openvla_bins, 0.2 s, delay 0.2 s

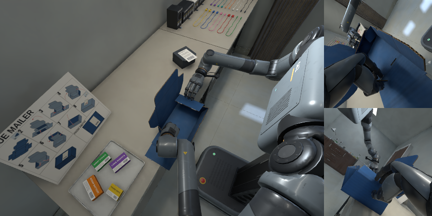R 165 -60 859, -34 91 25, -37 11 -92, 30, tips 17 24 123, 26 70 125, 6 72 125, -15 70 121. L 25 139 781, -31 33 89, -54 71 -45, 13, tips 16 -25 122, 24 -52 125, 6 -57 123, -14 -58 122. Base. Camera 1565, -4 -55 -84

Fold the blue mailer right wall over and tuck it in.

128 128 128 128 128 128 39 128 128 128 128 128 128 128 127 128 128 128 128 127 129 127 128 128 128 183 127 135 128 129 116 128 128 118 128 128 120 128 128 128 128
